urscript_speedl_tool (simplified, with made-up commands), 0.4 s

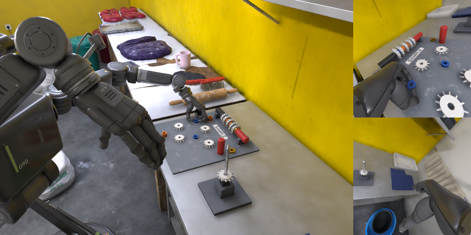R -96 307 359, 0 100 0, 95 0 -30, 96, tips 15 -12 123, 21 106 124, 4 106 125, -13 107 122, -28 104 102. L 72 726 1035, -8 92 -38, -97 2 25, 12, tips 17 -27 106, 18 -64 108, 6 -44 74, -10 -40 66, -21 -40 60. Base. Camera 731, -2 55 83, 100 4 0

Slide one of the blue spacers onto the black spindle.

right: speedl(in_tool([0.000, 0.000, 0.000, 0.00, 0.00, 0.00]), a=5)
right: rq_move(0)
right: set_thumb([0.000, 0.000, 0.000])
right: set_index([0.000, 0.000, 0.000])
right: set_middle([0.000, 0.000, 0.000])
right: set_ring([0.000, 0.000, 0.000])
right: set_little([0.000, 0.000, 0.000])
left: speedl(in_tool([0.032, -0.008, -0.047, 0.00, 0.00, 0.00]), a=5)
left: rq_move(255)
left: set_thumb([0.000, -0.009, -0.002])
left: set_index([0.000, 0.008, -0.002])
left: set_middle([0.000, -0.001, -0.012])
left: set_ring([0.000, 0.001, -0.013])
left: set_little([0.003, -0.003, -0.009])
set_base([0.000, 0.000, 0.000])
